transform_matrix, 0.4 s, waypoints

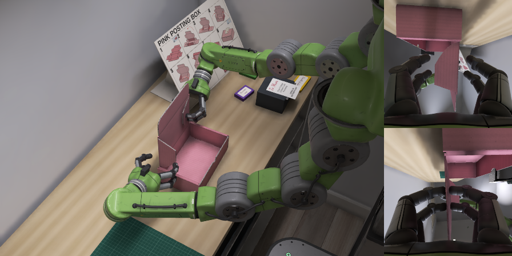R 592 -39 135, -9 90 -42, -99 -10 0, 2, tips 18 -9 129, 18 9 129, -18 11 130, -18 -10 130. L 553 172 139, 10 -90 -42, 99 10 1, 69, tips 18 43 146, 18 -42 146, -18 -43 146, -18 43 146. Base. Camera 24 890 1287, 34 -58 -74, -87 -50 0
right matrix: 0.039 -0.995 -0.094 0.592 -0.418 -0.101 0.903 -0.039 -0.908 0.004 -0.420 0.135; gripper: 0.002; thumb: 0.018 -0.009 0.129; index: 0.018 0.009 0.129; middle: -0.018 0.011 0.130; ring: -0.018 -0.010 0.130
left matrix: -0.039 0.994 0.098 0.553 0.417 0.105 -0.903 0.172 -0.908 0.006 -0.419 0.139; gripper: 0.069; thumb: 0.018 0.043 0.146; index: 0.018 -0.042 0.146; middle: -0.018 -0.043 0.146; ring: -0.018 0.043 0.146
base: 0.000 0.000 0.000

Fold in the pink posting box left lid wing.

right matrix: 0.039 -0.995 -0.093 0.591 -0.417 -0.101 0.903 -0.039 -0.908 0.004 -0.418 0.134; gripper: 0.000; thumb: 0.018 0.004 0.119; index: 0.018 -0.013 0.112; middle: -0.018 -0.013 0.111; ring: -0.018 0.012 0.112
left matrix: -0.040 0.995 0.096 0.573 0.418 0.104 -0.902 0.151 -0.908 0.004 -0.420 0.145; gripper: 0.059; thumb: 0.018 0.037 0.137; index: 0.018 -0.037 0.137; middle: -0.018 -0.037 0.137; ring: -0.018 0.037 0.137
